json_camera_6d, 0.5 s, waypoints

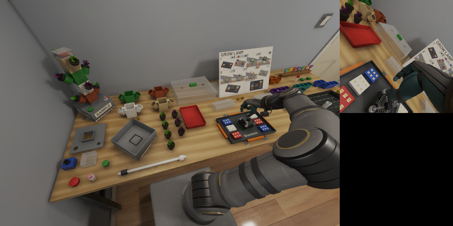R 395 0 660, 0 66 76, -37 -70 61, 16, tips 13 20 105, 13 59 106, 6 38 54. Base. Camera 603, 0 -67 -74
{"arm": {"position": [0.395, 0.000, 0.660], "rotation": [-0.929, 0.282, -0.240, -0.370, -0.701, 0.610], "gripper": 0.016, "thumb": [0.013, 0.020, 0.105], "index": [0.013, 0.059, 0.106], "middle": [0.006, 0.038, 0.054]}, "base": [0.000, 0.000, 0.000]}

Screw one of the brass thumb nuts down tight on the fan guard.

{"arm": {"position": [0.202, -0.011, 0.668], "rotation": [-0.563, 0.616, -0.551, -0.827, -0.424, 0.370], "gripper": 0.019, "thumb": [0.013, 0.018, 0.104], "index": [0.013, 0.060, 0.106], "middle": [0.006, 0.037, 0.062]}, "base": [0.000, 0.000, 0.000]}
